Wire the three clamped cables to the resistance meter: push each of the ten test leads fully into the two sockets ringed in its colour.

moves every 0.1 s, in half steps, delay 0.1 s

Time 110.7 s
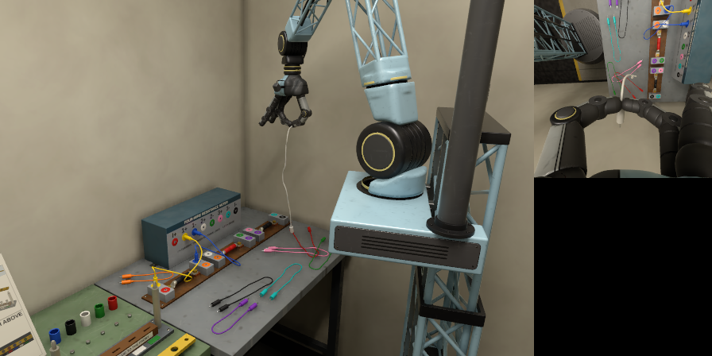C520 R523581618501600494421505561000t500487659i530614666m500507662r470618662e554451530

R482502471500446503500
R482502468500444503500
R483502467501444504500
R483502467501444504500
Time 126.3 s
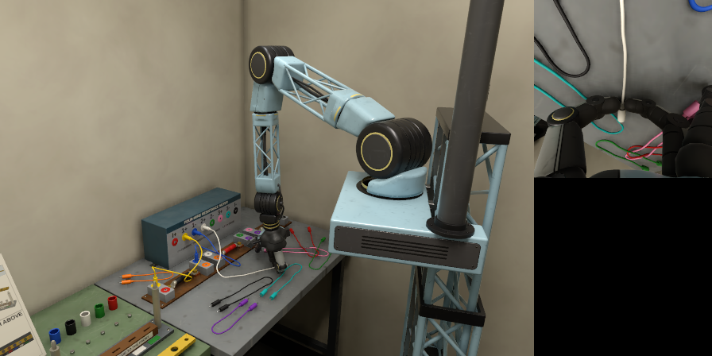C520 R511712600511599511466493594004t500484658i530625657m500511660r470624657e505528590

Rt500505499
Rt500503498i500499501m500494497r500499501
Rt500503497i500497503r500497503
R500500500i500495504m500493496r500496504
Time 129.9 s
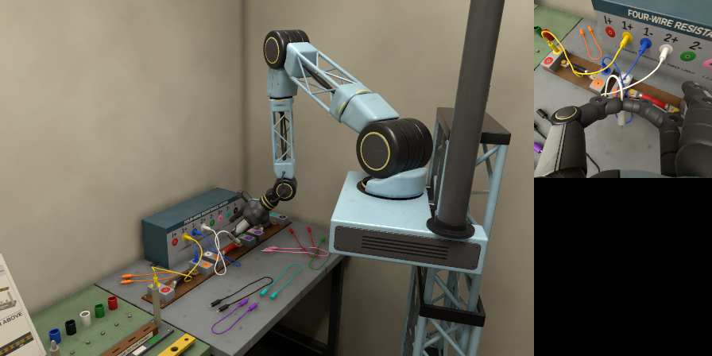C520 R467680605426566509519507598000t500488658i530603672m500508661r470603673e516519594

R456504502514504557500e529628562
R453504502514504555500t500519487i500498501m500471477r500498501
R448506502514504555500
R442510501515506549500t500520486i500498501m500469476r500497501
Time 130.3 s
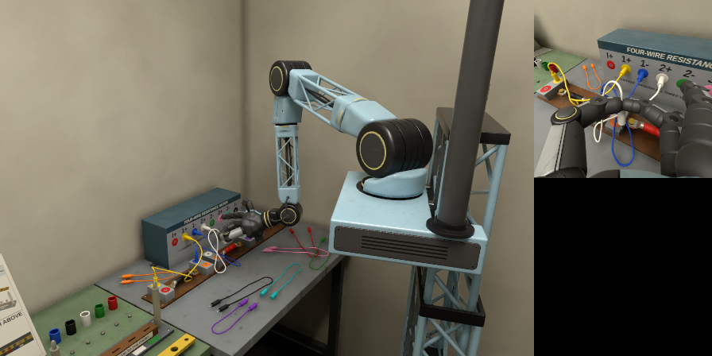C520 R458680606407532517519503598000t500488658i530601673m500508661r470601673e521543606

R443518503512506540500
R452526503507504523500t500520485i500497501m500468474r500498501
R466530501
R483520499500500503500t500521484i500497501m500467472r500498501
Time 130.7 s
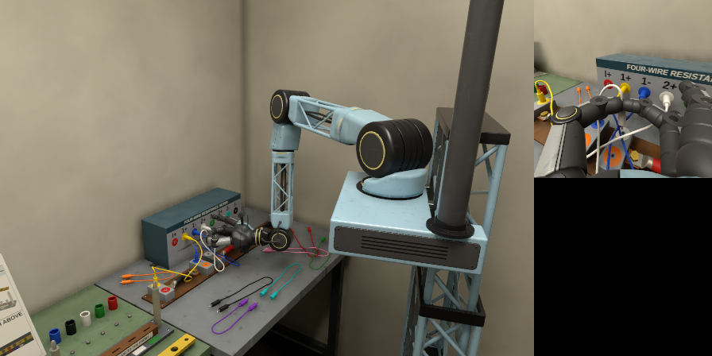C520 R447682608403505522522500598000t500488659i530599674m500508661r470598675e521566609

hold
hold
hold
Rt500522484i500499501m500466472r500498501
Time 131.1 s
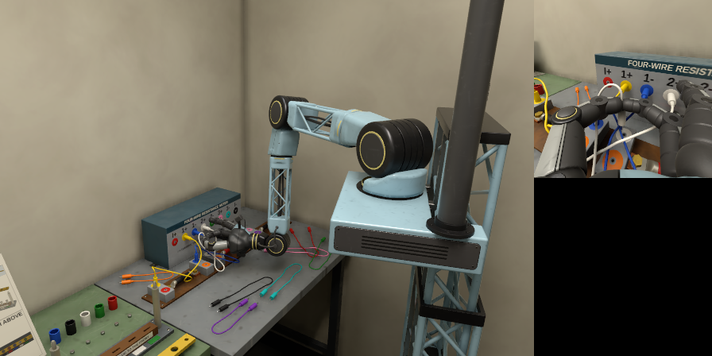C520 R445685608403503522522500598000t500488659i530596675m500508661r470597675e521569609

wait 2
R505498512503500506500
R512498522504498510500
R510508518
R505516506500500503500
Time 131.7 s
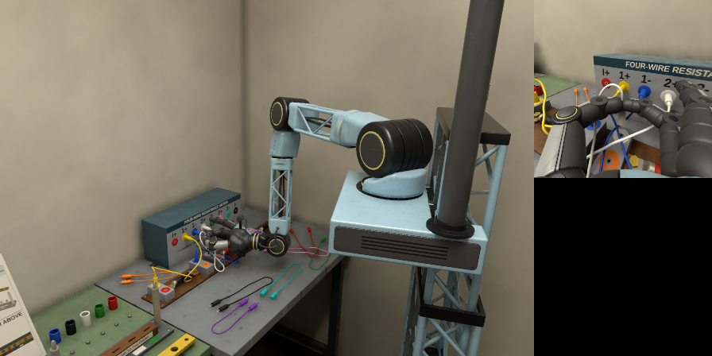C520 R446685610402500521521500598000t500488659i530595676m500508661r470595676e522571610

R500514497
R497508497
R495504494
R493502490
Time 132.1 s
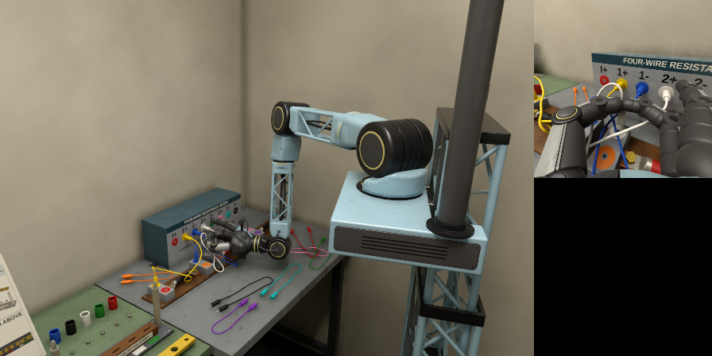C520 R446687610402498521521500598000t500488659i530595676m500508661r470595676e523574610

R495500491
R496500496
R499504499
R499506499
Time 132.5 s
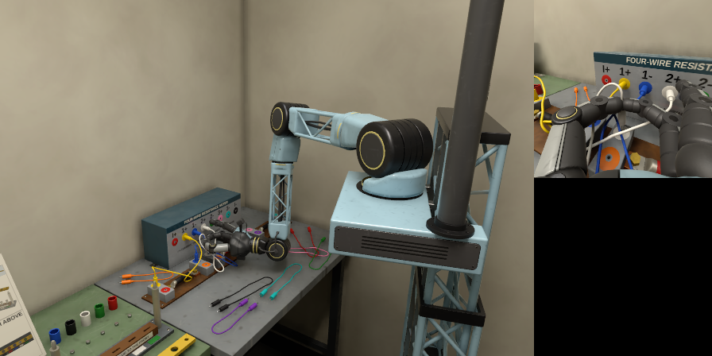C520 R445687609402499522522500598000t500488659i530595676m500508661r470595676e522575609

R500508500
R500506500
R506506500
R511508501
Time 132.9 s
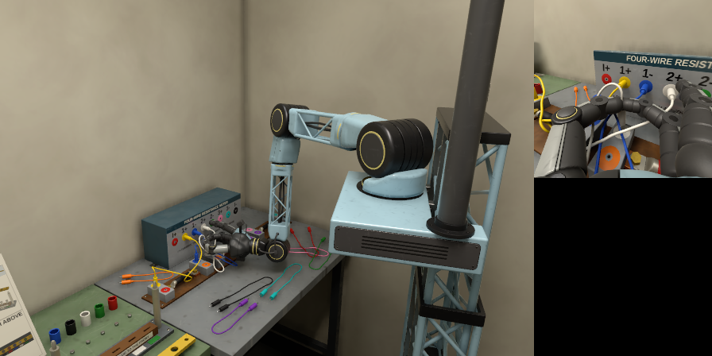C520 R445688609402498521521500598000t500488659i530595676m500508661r470595676e522576609

R517510501
R518512500
R516512499
Rt500523482i500499500m500465470
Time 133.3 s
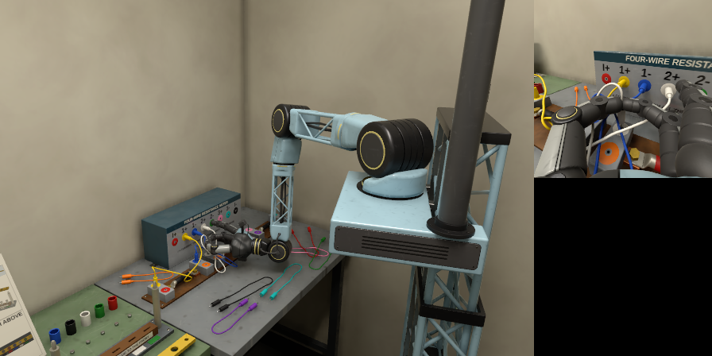C520 R446688609402498521521500598000t500488659i530595676m500507662r470595676e523577610

hold
R507512502
hold
R504512499
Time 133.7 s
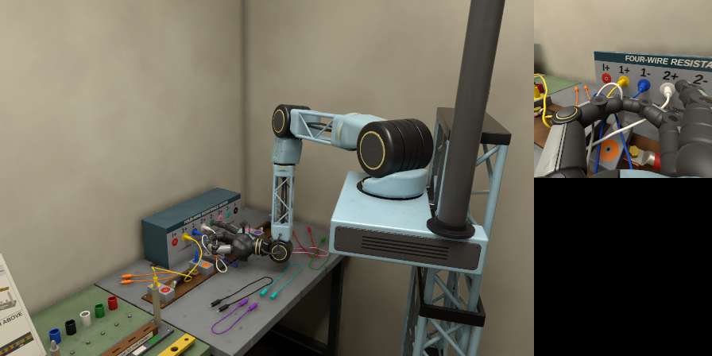C520 R447688609402497521521500598000t500488659i530594676m500507662r470595676e523577610

hold
hold
R500500500
R494490500
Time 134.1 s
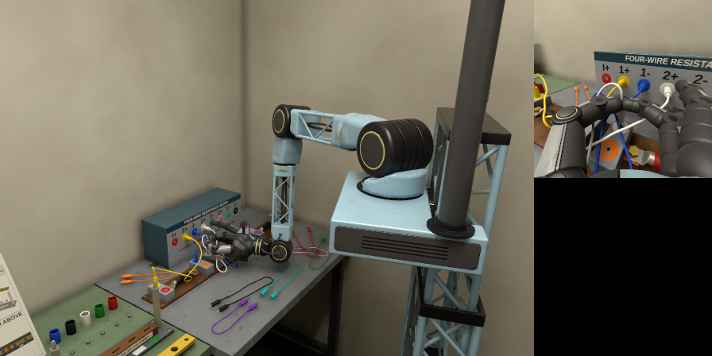C520 R447688609402497521521500598000t500488659i530594676m500507662r470595676e524577610

R487484501
R486482499
R490490498
R494496500
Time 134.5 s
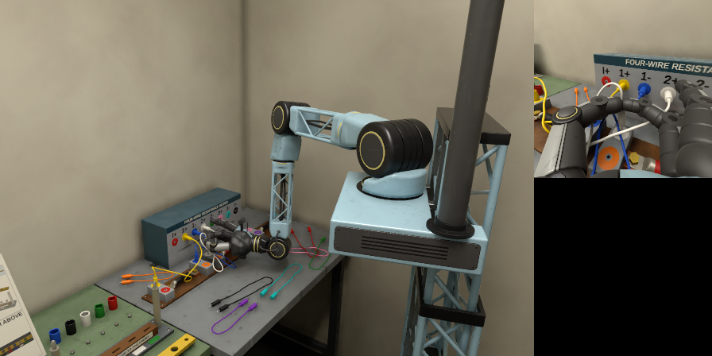C520 R446686609402498522522500598000t500488659i530594676m500507662r470595676e523574610

hold
hold
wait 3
R504502499
R506504497
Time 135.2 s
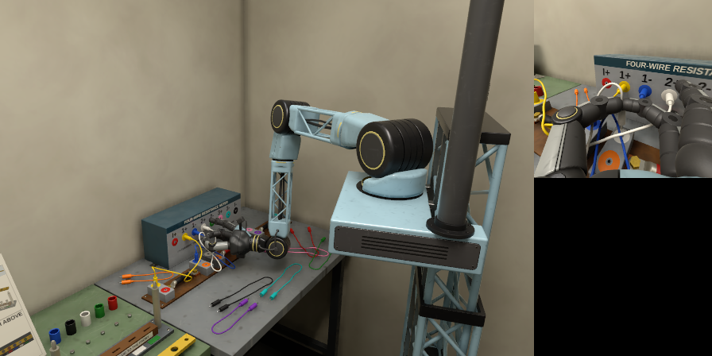C520 R445685609402499521521500598000t500488659i530594676m500507662r470595676e522573610

R504506499499500501500
R501508499
hold
R500502500
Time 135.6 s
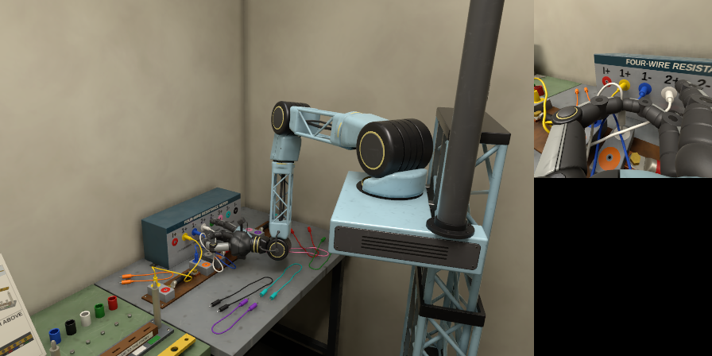C520 R446687609402498521521501598000t500488659i530594676m500507662r470595676e523574610

hold
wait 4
R500502500
R500504500503502500500
R501508499
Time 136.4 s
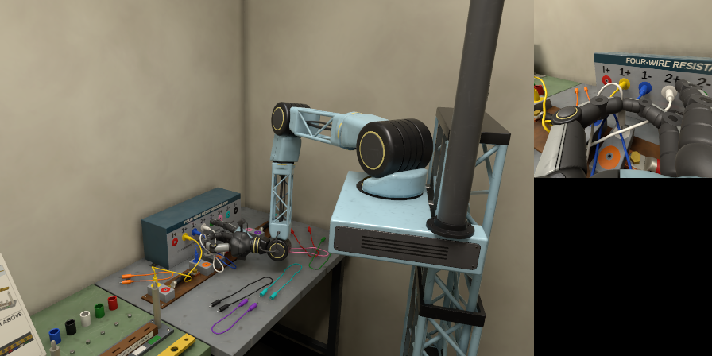C520 R446687609402498522522500598000t500488659i530594676m500507662r470595676e523575610

R501508499500500500500
R500508500
R500506500
R503506500
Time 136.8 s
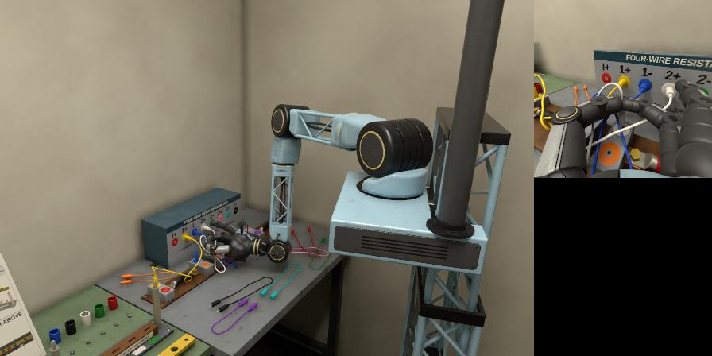C520 R446689609402498522522500598000t500488659i530594676m500507662r470595676e523577610

R507504502
R513506502
R514506501
R511506501
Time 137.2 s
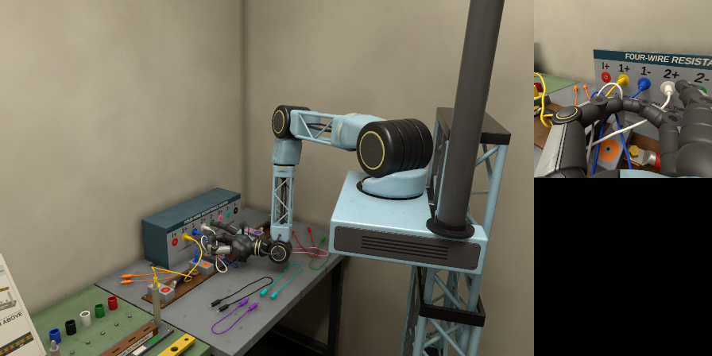C520 R447689609402498522522500598000t500488659i530594676m500507662r470595676e523577610

hold
hold
hold
R506504500
hold
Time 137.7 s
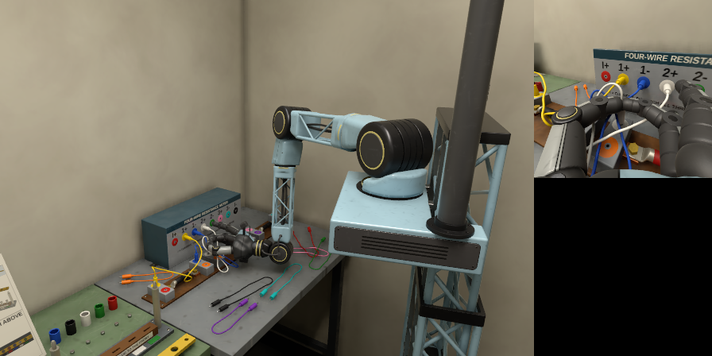C520 R448690609402497522522500598000t500488659i530594676m500507662r470595676e524578610

R504502499
hold
R503504500
R503508500
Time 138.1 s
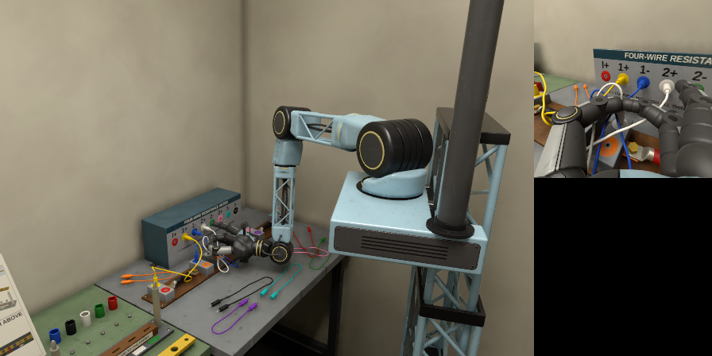C520 R448690609402497522522500598000t500488659i530594676m500507662r470595676e524578610

R504514499e494508497
R504520499e493514495
R504522499
R506524500
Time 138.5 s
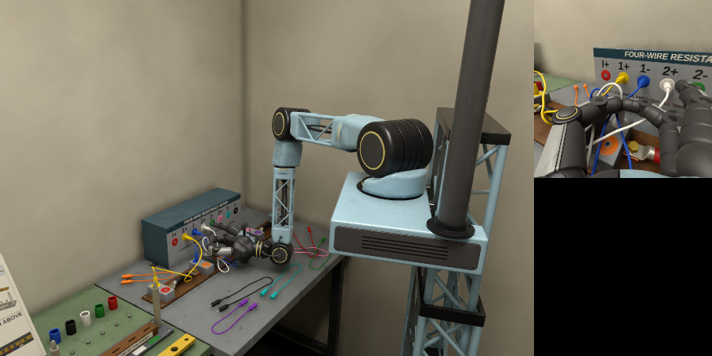C520 R448691609402497522522500598000t500488659i530594676m500507662r470595676e523580610

R506524500
R507526499
hold
hold
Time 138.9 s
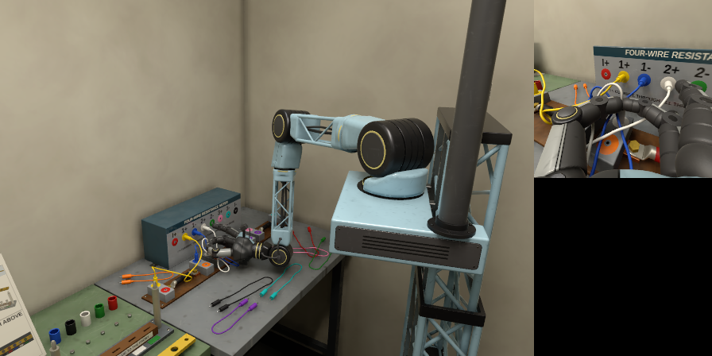C520 R448692609402496522522500598000t500488659i530594676m500507662r470595676e523581609

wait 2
R511516501
R513510502
R513514502
R511520501
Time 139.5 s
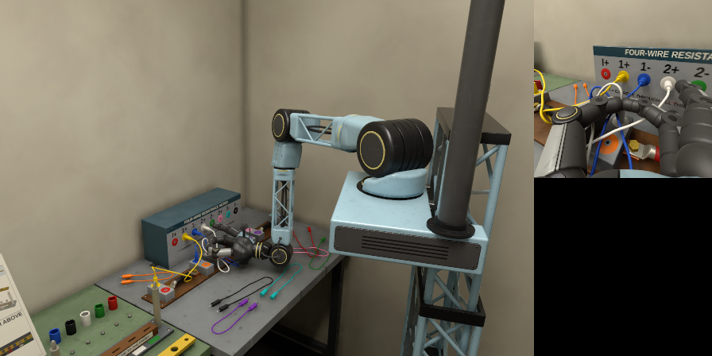C520 R448692609402497522522500598000t500488660i530594676m500507662r470595676e523580610

R511526501
R510528502
hold
R511528501
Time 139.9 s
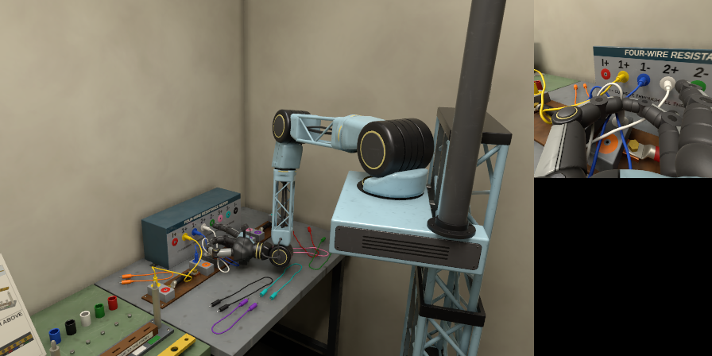C520 R448692609402496522522500598000t500488660i530594676m500507662r470595676e524581610

hold
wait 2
R511514501
R511502501t500524482i500501500
R508500500t500517487i500508496m500475479r500508496
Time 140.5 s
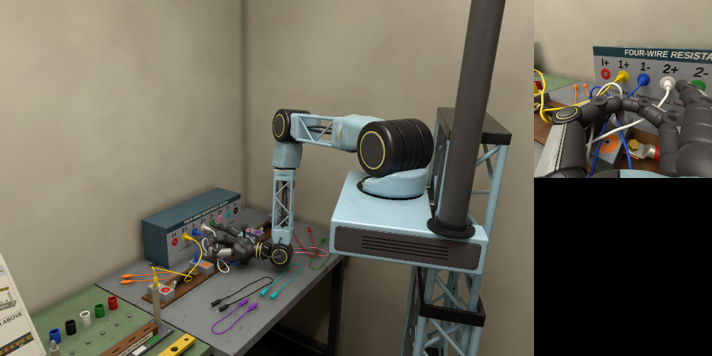C520 R448692609402497522522500598000t500488660i530594676m500507663r470595676e524581610

Rt500502494i500520489m500496491r500517491
R508500500t500491499i500522486m500511497r500522487
Rt500489499i500520486m500514497r500519487
Rt500489499i500513490m500516500r500514489
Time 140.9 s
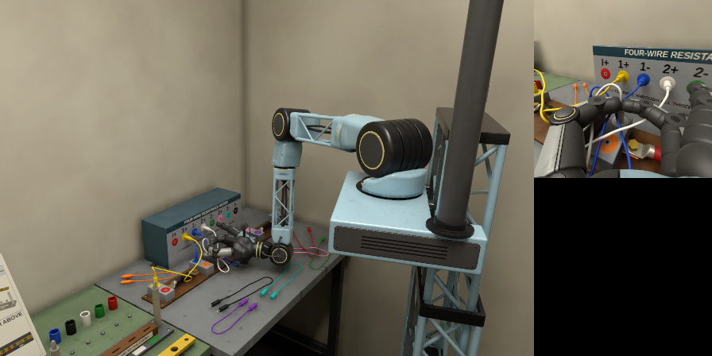C520 R448692609402498522522500598003t500484658i530613666m500510658r470613666e524580610

Rt500494499m500510501r500509492
Rt500498499i500504497m500506501
Ri500502498
Rm500501501
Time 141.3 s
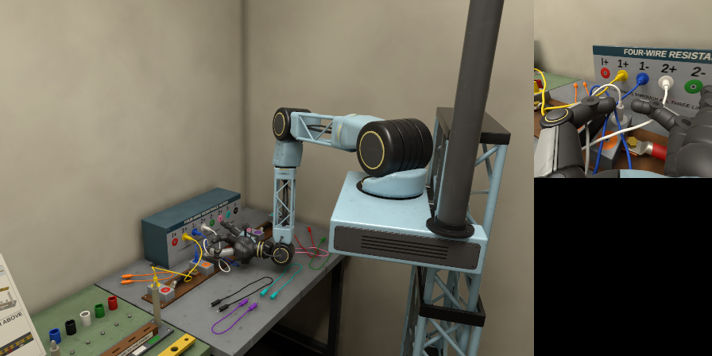C520 R449692609402498522522500598022t500477658i530623658m500522659r470623658e524579610

Rt500502500m500501500
Rt500505499i500498502m500494498r500498502
Rt500509497i500496504m500488495r500496504
Rt500511495i500493506m500483492r500493506
Rt500509496i500492506m500488494r500492506
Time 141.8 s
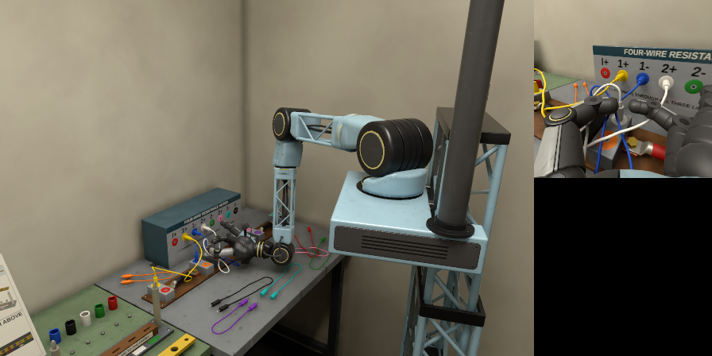C520 R449692609402498522522500598010t500483656i530622659m500516657r470622659e524579610

Rt500505499i500492506m500496499r500492506
Rt500501501i500492506m500502503r500492506
R504500499t500499502i500492505m500504504r500492505
R530496494t500500502i500492505m500503504r500492505
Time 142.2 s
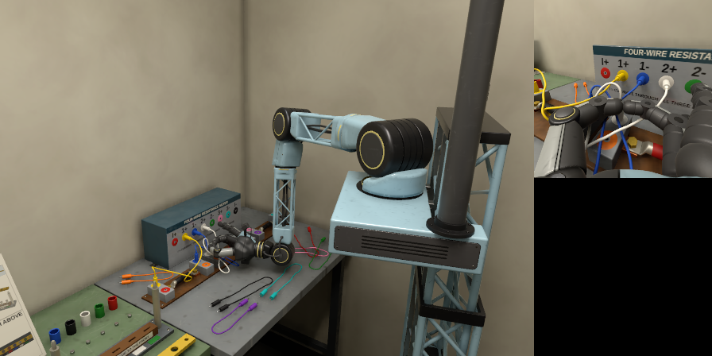C520 R449692609402498522522500598000t500488655i530612667m500510655r470612666e524579610

R559490490500500497500i500492505r500492505
R581482494499502487500i500496503m500502502r500496503
R589478503497502473500t500493502i500519487m500505502r500518487e516418512
R587474513495504462500t500490502i500519487m500508502r500519487e506390500
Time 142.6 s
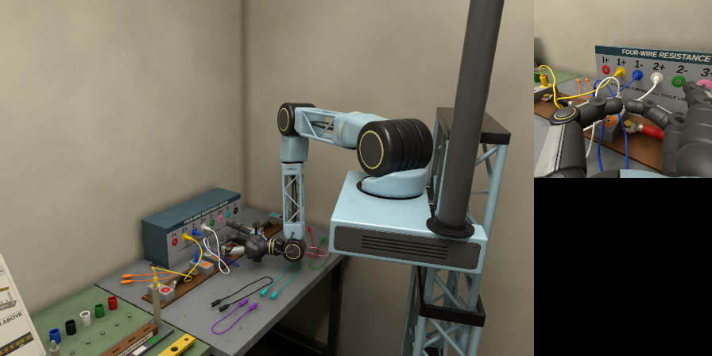C520 R462689608403505523523499597002t500488656i530605671m500513659r470605671e528575612

R580474520497504455500
R574476522495504450500i500506495r500506495
R571476522496504447500t500497500r500502498
R571478522500502443500
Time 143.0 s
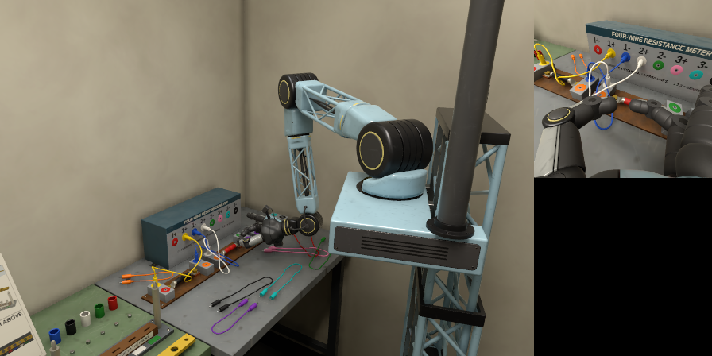C520 R479685612410536525525494597018t500479658i530624658m500520660r470624658e528550611

R567480523504498442500
R565484525507494439500
R565488525509492438500
R564490526510488437500
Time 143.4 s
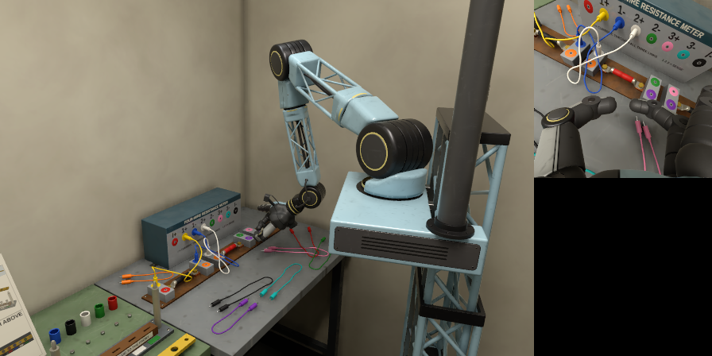C520 R494682617431568526518482597019t500478658i530624657m500520660r470625657e520525599

R562492524510482437500
R565492525509478435500e447442427
R568494527506476435500
R569494529505472437500
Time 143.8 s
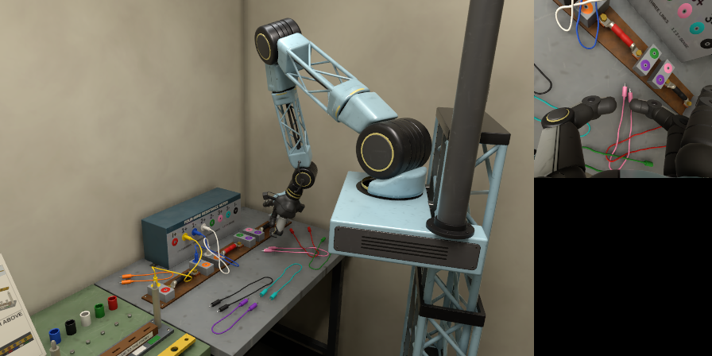C520 R508682622463590524495472596019t500478658i530624657m500520660r470625657e510511584

R572498529503468438500
R572498529500466443500e501486489
R572498529497464449500e540484520
R562498524496470460500e559484536
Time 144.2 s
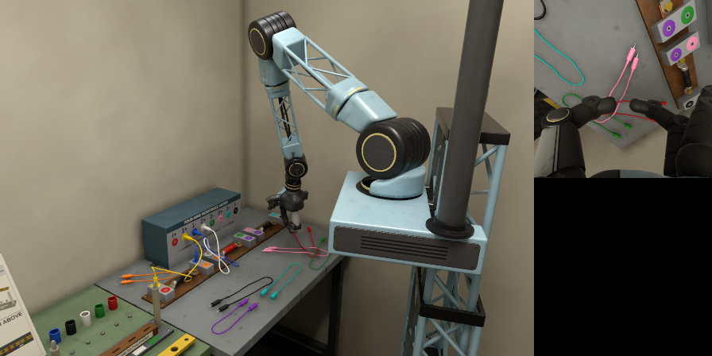C520 R524682627496598521463479591019t500478658i530624657m500520660r470625657e505506578

R540500518498480474500e556488535
R525502510498486486500e559490538
R521504505496488490500e578492545
R522502510496488490500e590492548
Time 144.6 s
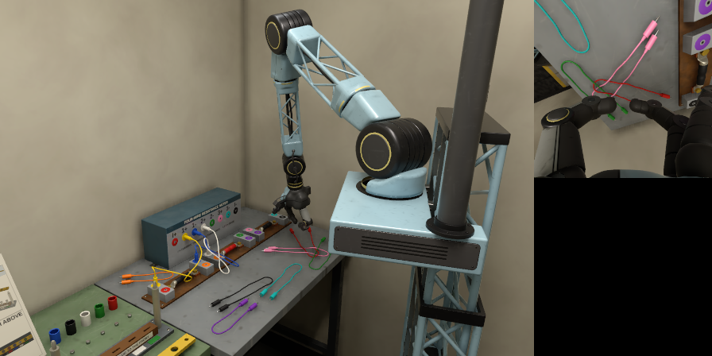C520 R533682630510598519447489584019t500478658i530624657m500520660r470625657e517504585

R522500512499488490500e588494547
R525498513498488491500e568498533
R522502507496488493500e540504520
R519502507496488493500
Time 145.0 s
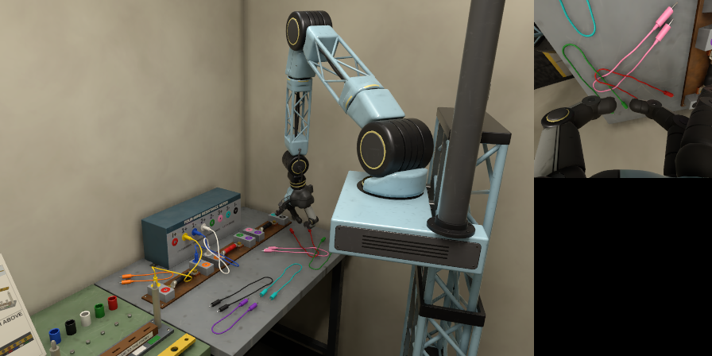C520 R538682632515597519441494580019t500478658i530624657m500520660r470625657e532503593

R543508515496478496500
R582518528493462501500
R589524527493460504500e561518534
R570520520494470505500e587514537
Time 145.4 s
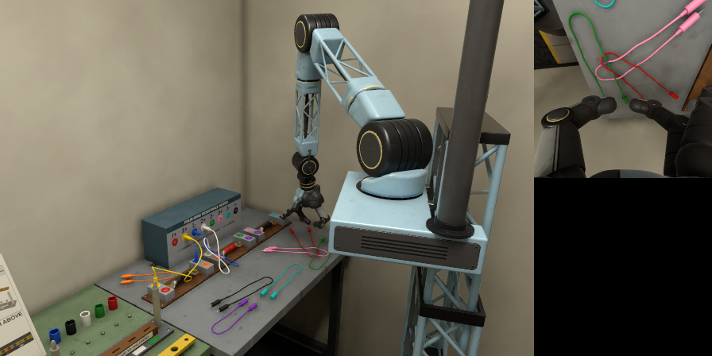C520 R550685637514597518425499566019t500478658i530624657m500520660r470625657e539505597

R549518515497478506500e599512535
R543516515497482506500e596514529
R543516515497482506500
R551522518498480507500
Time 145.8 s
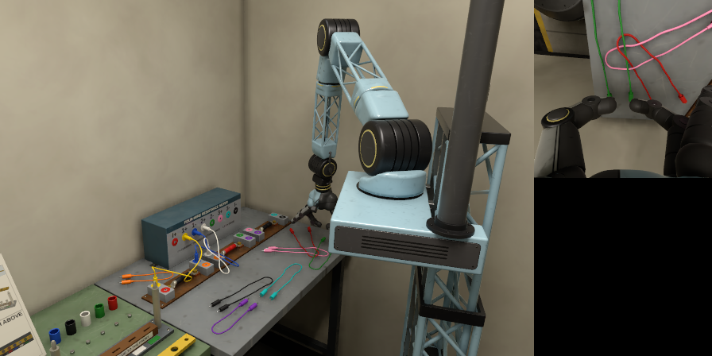C520 R561689640508598517415498552019t500478658i530624657m500520660r470625657e557508604

R561530523498478510500
R558538520498482510500
R535542512498488507500
R514536504
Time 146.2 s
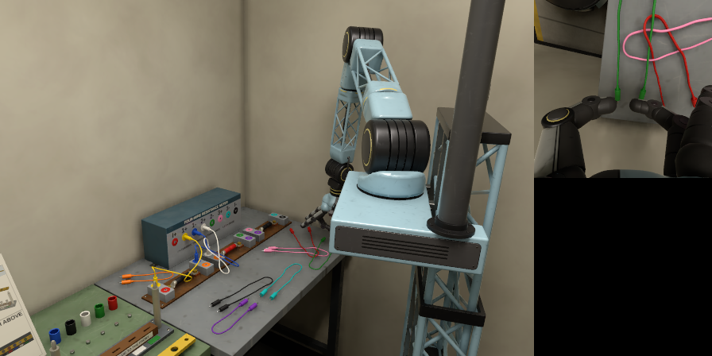C520 R573695644500599515409494540019t500478658i530624657m500520660r470625657e578514609

R503520500501498501500
hold
hold
hold
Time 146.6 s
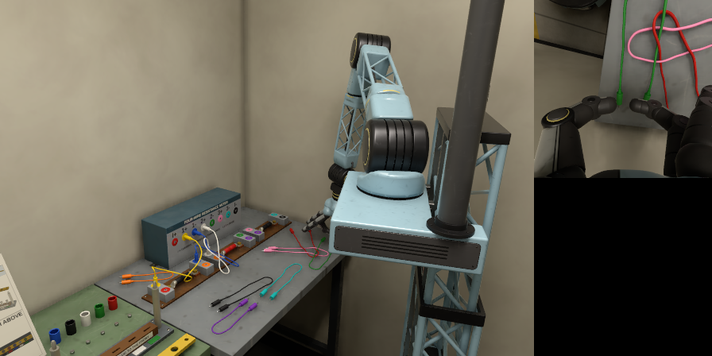C520 R573699644499599516408493538019t500478658i530624657m500520660r470625657e585519611

hold
hold
R501518501
R503536503
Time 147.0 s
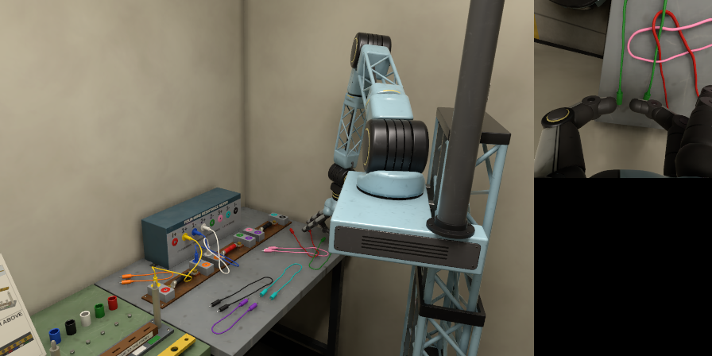C520 R573699644499599516408493538019t500478658i530624657m500520660r470625657e586519611

R504546504499502501500
R503544503
R500536500500500500500
R499526499
